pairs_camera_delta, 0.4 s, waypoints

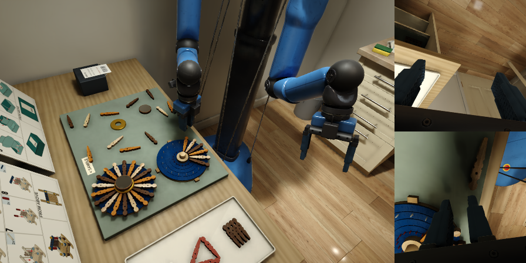R -42 -25 899, -8 70 71, 64 -51 57, 23. L 341 76 651, -2 93 38, 80 24 -54, 94. Base. Camera 693, 8 -69 -72

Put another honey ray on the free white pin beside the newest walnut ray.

R: position x=-50 y=-72 z=+72 rotation rx=-1.4 ry=+14.0 rz=+14.8 | L: position x=+0 y=+0 z=+0 | base forward=+0 left=+0 turn_left=+0.0
